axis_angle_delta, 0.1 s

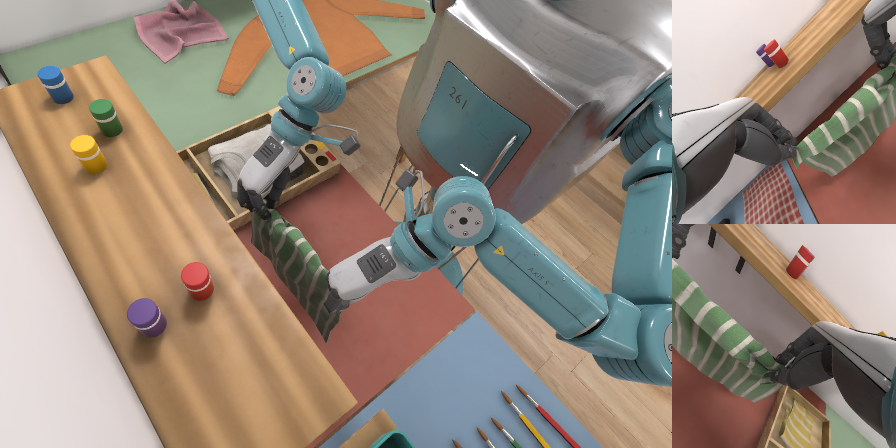R 524 -88 270, 8 6 -100, 99 7 9, 0, tips 15 38 125, 23 51 126, 2 47 125. L 524 119 304, 7 -6 -100, -99 13 -8, 0, tips 14 -39 124, 23 -50 126, 4 -47 124. Base. Camera 715 248 866, -39 -35 -85, -79 61 11

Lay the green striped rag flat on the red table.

right position: 0.3 -0.7 -2.4; rotation: 0.15 -0.99 0.02 0.5; gripper: 0.0; thumb: 0.3 3.1 -1.4; index: -0.4 -2.0 -1.0; middle: 0.2 -0.8 -0.5
left position: 0.3 -0.6 -0.9; rotation: 0.14 -0.82 0.55 0.8; gripper: 0.1; thumb: 0.4 -3.0 -1.4; index: -0.4 2.0 -1.0; middle: 0.1 0.7 -0.4
